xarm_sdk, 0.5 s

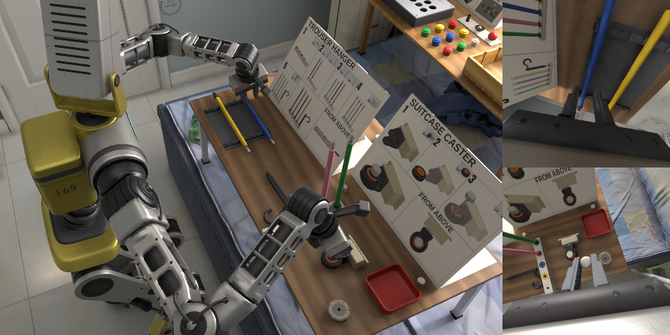R 444 -433 525, 47 -3 -88, -7 -100 0, 19. L 519 231 389, 17 24 -96, -98 -1 -18, 27. Base. Camera 30 -881 1455, 26 60 -76, 91 -40 0
right.set_servo_cartesian([443.6, -433.0, 525.5, -179.9, -28.1, -4.3])
right.set_gripper_position(146)
left.set_servo_cartesian([519.4, 231.2, 389.5, -169.6, 13.5, -87.0])
left.set_gripper_position(206)
base.move(0.0, 0.0, 0.0)

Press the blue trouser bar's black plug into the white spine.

right.set_servo_cartesian([443.6, -433.0, 525.4, -179.9, -28.1, -4.3])
right.set_gripper_position(2)
left.set_servo_cartesian([518.3, 253.8, 372.8, -168.6, 18.4, -86.1])
